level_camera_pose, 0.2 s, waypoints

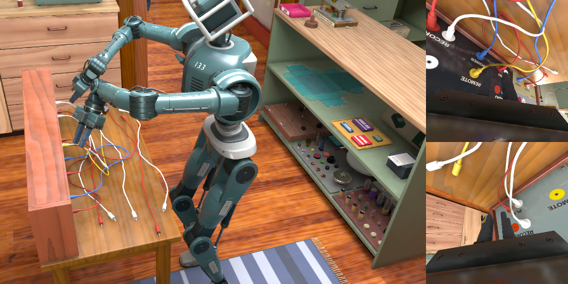R -511 992 1639, -56 82 14, -25 0 -97, 18. L -411 976 1313, -35 82 -45, 80 0 -61, 21. Base. Camera 1979, 4 58 81, 100 -7 0
R372748660444582514475500403018 L397744578465582455580500439021 B500500500

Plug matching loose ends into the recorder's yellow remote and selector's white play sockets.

R375750662447582523460500408018 L404746566477582448591499459021
